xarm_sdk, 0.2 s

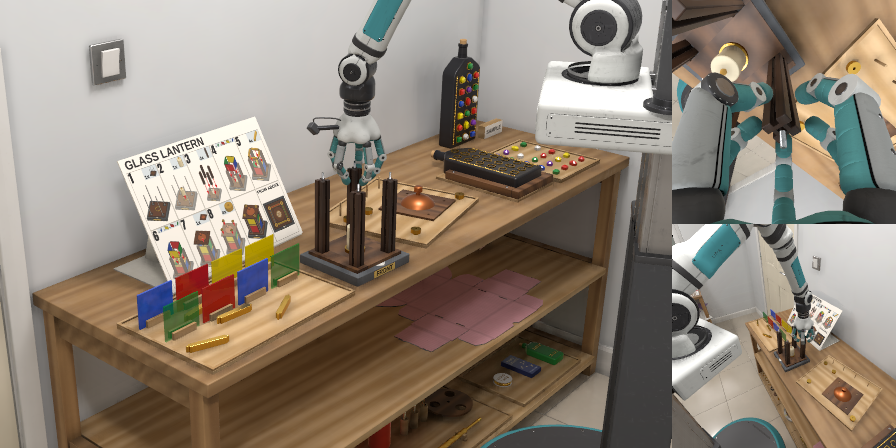R 567 -120 186, 1 -5 -100, -50 -87 4, 44, tips 0 -30 147, 29 -9 146, 17 24 146, -18 24 146, -29 -9 147. Base. Camera 100 2000 988, 22 -89 -39, -97 -24 1
arm.set_servo_cartesian([566.9, -120.2, 185.6, 177.5, -1.8, -29.7])
arm.set_gripper_position(238)
arm.move_thumb(0.0, -30.3, 146.8)
arm.move_index(28.7, -9.3, 146.0)
arm.move_middle(17.4, 24.2, 146.4)
arm.move_ring(-17.9, 24.3, 146.4)
arm.move_little(-29.0, -9.5, 146.6)
base.move(0.0, 0.0, 0.0)

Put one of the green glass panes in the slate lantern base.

arm.set_servo_cartesian([567.0, -120.1, 196.6, 177.5, -1.8, -29.7])
arm.set_gripper_position(239)
arm.move_thumb(0.0, -29.9, 147.0)
arm.move_index(28.9, -9.3, 146.0)
arm.move_middle(17.1, 24.1, 146.0)
arm.move_ring(-17.9, 23.8, 145.9)
arm.move_little(-29.6, -9.5, 146.4)
